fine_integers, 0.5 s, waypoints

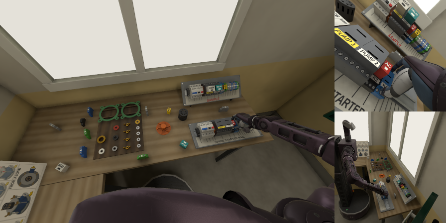R 482 -362 47, -1 3 -100, 96 27 0, 30, tips 13 10 105, 12 67 105, 6 37 53, -8 35 47, -18 35 43. Base. Camera 121 3 666, 56 5 -83, 8 -100 0
48216,-36185,4676,-18792,-24855,-329,2981,1252,989,10476,1228,6717,10535,563,3743,5298,-813,3529,4732,-1835,3525,4303,0,0,0

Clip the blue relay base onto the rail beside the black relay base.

48088,-36175,3521,-18787,-24850,-313,1464,1300,2564,10269,1364,5183,10355,564,3697,5323,-818,3539,4709,-1811,3531,4311,-4,2,0
